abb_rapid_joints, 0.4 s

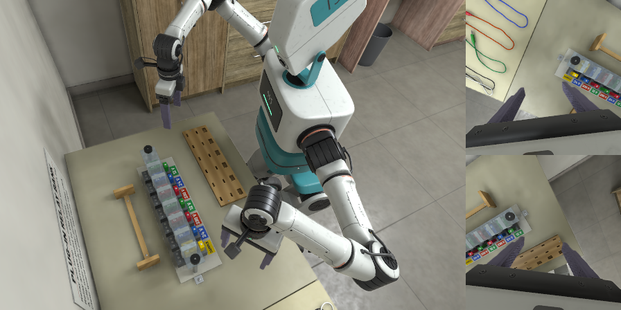R joints 129 19 -114 89 -53 83 82, 452 -77 182, 0 0 -100, -38 -92 0, 100. L joints 148 87 -118 114 -75 115 -100, 319 433 181, 0 0 -100, 76 -64 0, 99. Torso joints 217. Base. Camera 478 678 952, -20 -57 -80, -97 21 10
T_ROB_R: MoveAbsJ [129.5,19.3,-114.5,89.4,-52.8,82.9,82.1], vmax, fine, tool0;
T_ROB_R: g_MoveTo 100.2;
T_ROB_L: MoveAbsJ [147.5,87.0,-117.9,114.2,-74.6,115.4,-100.2], vmax, fine, tool0;
T_ROB_L: g_MoveTo 99.5;
Set_torso [217.1];
Set_base [0.0,0.0,0.0];

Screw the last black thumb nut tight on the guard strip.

T_ROB_R: MoveAbsJ [129.9,19.7,-114.7,89.9,-52.5,82.8,82.0], vmax, fine, tool0;
T_ROB_L: MoveAbsJ [168.4,86.9,-138.5,114.5,-73.8,115.4,-100.4], vmax, fine, tool0;
Set_base [0.1,0.0,0.0];
